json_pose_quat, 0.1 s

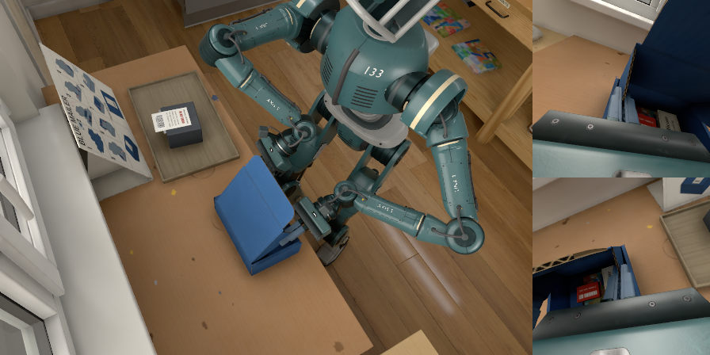R 428 -45 140, 72 -22 -65, -35 -94 -6, 2. L 485 150 115, 93 -18 -32, -17 -98 6, 2. Base. Camera 879 406 1156, -40 -35 -85, -72 69 6
{"right": {"position": [0.428, -0.045, 0.140], "rotation": [0.045, 0.893, -0.173, 0.414], "gripper": 0.002}, "left": {"position": [0.485, 0.150, 0.115], "rotation": [0.074, 0.811, -0.053, 0.579], "gripper": 0.002}, "base": [0.000, 0.000, 0.000]}

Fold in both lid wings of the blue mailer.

{"right": {"position": [0.418, -0.042, 0.121], "rotation": [0.052, 0.860, -0.166, 0.480], "gripper": 0.000}, "left": {"position": [0.477, 0.151, 0.096], "rotation": [0.088, 0.767, -0.050, 0.634], "gripper": 0.000}}
